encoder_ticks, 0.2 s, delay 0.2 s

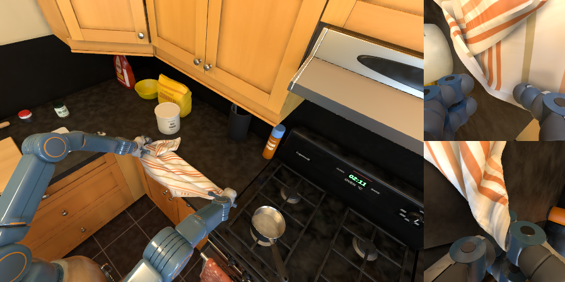R joints -11 71 -20 64 64 8 -73, 751 -96 958, 68 18 -71, 69 18 71, 0, tips 0 4 110, 23 -1 115, -20 -4 113. L joints 30 52 6 81 66 -12 -87, 646 449 954, 63 23 -74, -70 -25 -67, 41, tips 0 32 116, 15 -31 117, -15 -32 117. Torso joints 270. Camera 296 -293 1870, 53 41 -74, 67 -74 8
1925,2854,1820,2775,2777,2138,1222,0,0,4,110,23,-1,115,-20,-4,113,2391,2642,2111,2965,2803,1917,1054,41,0,32,116,15,-31,117,-15,-32,117,270

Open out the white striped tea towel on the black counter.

1923,2858,1813,2770,2777,2142,1229,0,0,12,103,15,-10,108,-15,-11,108,2355,2664,2060,2923,2884,1945,1006,43,0,34,116,15,-31,117,-15,-32,117,270
